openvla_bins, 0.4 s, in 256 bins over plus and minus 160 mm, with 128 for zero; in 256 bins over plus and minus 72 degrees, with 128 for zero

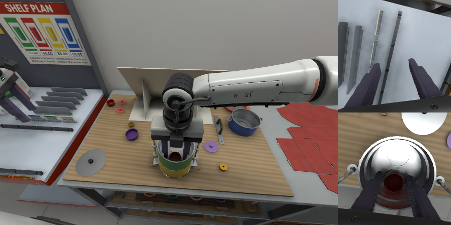R 20 142 457, 0 71 71, 100 5 -5, 49. L -560 2 549, 0 71 71, 30 68 -67, 58. Base. Head 13 45. Camera 530, 0 -71 -71

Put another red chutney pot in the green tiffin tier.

128 119 119 128 128 128 98 126 127 132 128 117 117 115 128 128 128 128 128
